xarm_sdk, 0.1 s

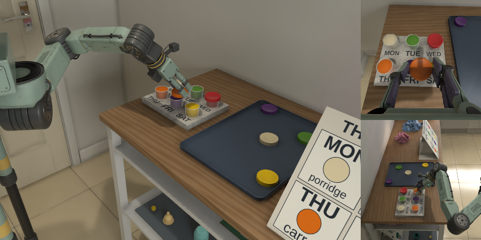R 692 80 111, 58 20 -79, 33 -95 0, 55. Base. Camera 293 -853 629, 33 77 -54, 92 -40 0
arm.set_servo_cartesian([692.1, 80.1, 111.2, 179.8, -37.6, 19.1])
arm.set_gripper_position(387)
base.move(0.0, 0.0, 0.0)

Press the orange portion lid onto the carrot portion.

arm.set_servo_cartesian([681.5, 135.4, 111.2, 180.1, -37.2, 24.9])
arm.set_gripper_position(305)
base.move(-0.3, 0.2, 0.0)
